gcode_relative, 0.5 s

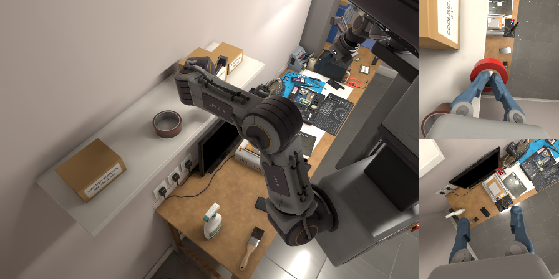R 443 -169 798, 40 10 -91, 23 -97 0, 72. L 425 241 789, 19 -36 -91, -93 -35 -6, 2. Base. Camera -100 487 1366, 56 -24 -79, -40 -92 -1

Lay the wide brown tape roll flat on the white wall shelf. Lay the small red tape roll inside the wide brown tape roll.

T2 G91 G1 X3.1 Y26.1 Z2.3 A4.8 B2.9 C2.2 S4.5
M100 (base) 0.0 0.4 0.0
